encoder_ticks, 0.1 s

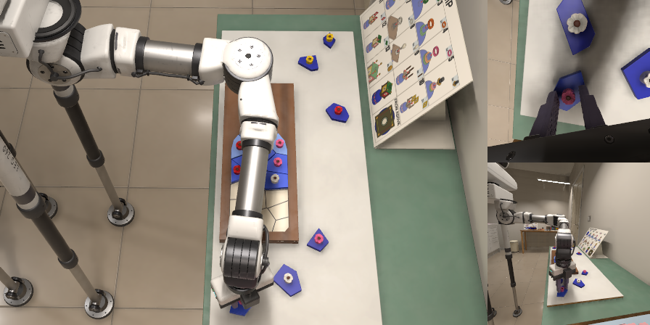R joints -7 90 102 98 92 79 147, 629 -342 37, 0 1 -100, 85 52 0, 28. Torso joints 624. Base. Camera 680 -727 1246, -6 50 -86, 99 11 0
1972,3071,3211,3160,3090,2942,3726,28,624,0,0,2048

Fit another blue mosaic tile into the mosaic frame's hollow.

1972,3068,3213,3160,3094,2940,3725,28,624,0,0,2048
